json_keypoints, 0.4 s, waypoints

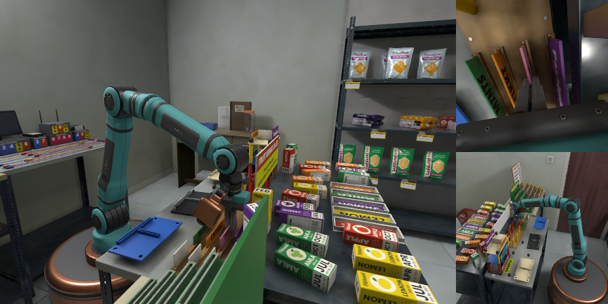R 735 246 42, 0 0 -100, 83 56 0, 2. Base. Camera 1304 -169 458, -79 56 -24, 57 82 1
{"arm": {"points": [735.5, 246.1, 162.3, 726.0, 239.7, 42.3, 744.6, 252.2, 42.2]}, "base": [0.0, 0.0, 0.000]}

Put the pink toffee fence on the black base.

{"arm": {"points": [674.6, 229.1, 209.3, 666.1, 223.1, 89.3, 682.5, 234.6, 89.2]}}
